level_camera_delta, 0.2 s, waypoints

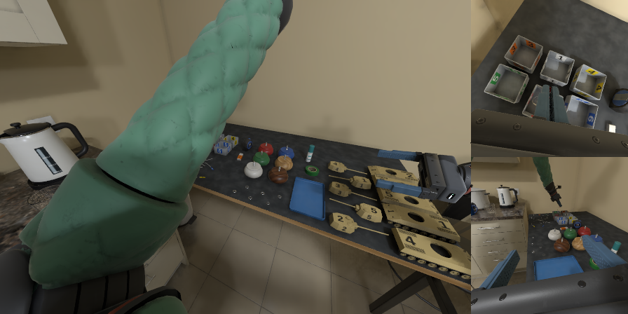R 394 254 338, -79 17 58, 54 -23 81, 110. L -171 355 883, 13 82 56, 97 0 -24, 4. Camera 493, 0 54 84, 100 1 0

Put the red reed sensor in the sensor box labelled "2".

R499500499500500500500 L499543494500501500497
